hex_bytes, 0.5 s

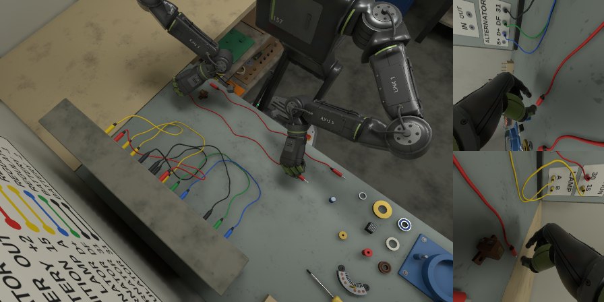R -218 877 621, -58 67 47, -64 -1 -77, 10, tips 15 29 124, 15 65 126, 6 43 74, -10 40 66, -22 40 59. L 201 881 274, 49 77 -41, 64 0 76, 10, tips 15 -29 124, 15 -64 125, 7 -44 74, -10 -40 66, -22 -39 60. Base. Camera 922, -4 93 37, 100 5 0

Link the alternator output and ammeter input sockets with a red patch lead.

82C803822800800800E5A80080080080080080080080080080080080080080080081780081F800800800E46800800800800800800800800800800800800800800800800800800
